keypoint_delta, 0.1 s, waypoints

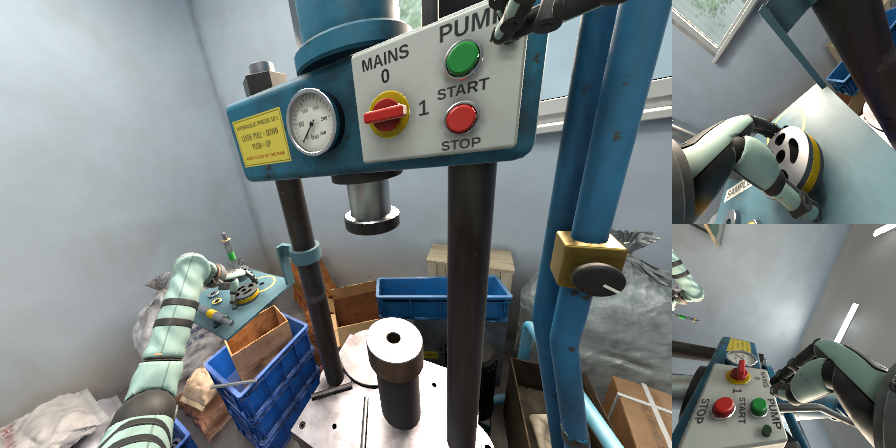R 122 -54 177, -5 23 97, -85 -52 7, 0, tips 12 33 104, 18 40 105, 4 40 105. L -355 396 591, 3 99 11, -29 11 -95, 81, tips 13 15 101, 18 -94 102, 3 -93 103. Base. Head 43 10. Camera 1310, -6 34 94, 99 16 0

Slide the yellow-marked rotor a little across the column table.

R500500500t500504499i500501500m500500500 L499498499500501502500500502t500498501i500503502m500503502 B501500500 E499501
